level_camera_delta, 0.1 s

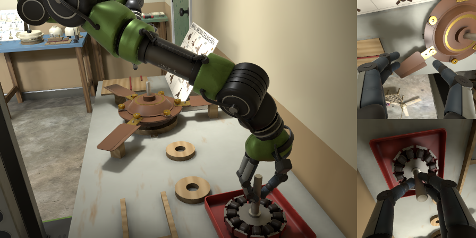R 150 434 512, -10 99 -3, -98 -11 -19, 2, tips 0 -10 145, 12 11 146, -12 8 146. L -169 336 1159, 1 100 2, -6 2 -100, 68, tips 0 43 146, 12 -42 147, -12 -42 147. Base. Camera 526, -2 45 89, 100 4 0

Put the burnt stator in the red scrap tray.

R500497500500500500498t500524487i500474484m500478488 L470477515498468501501t500500500i500499500m500499500 B500500500
